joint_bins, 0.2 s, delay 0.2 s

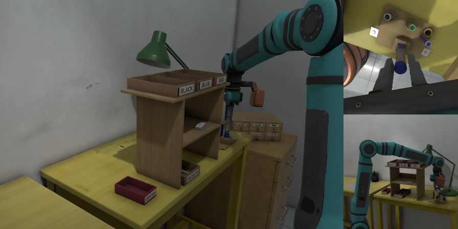R joints 0 6 104 0 70 98, 700 1 113, 0 1 -100, 99 -14 0, 26. Camera -338 393 451, 95 -14 -29, -14 -99 4

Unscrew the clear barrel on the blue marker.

128 128 128 128 128 210 61
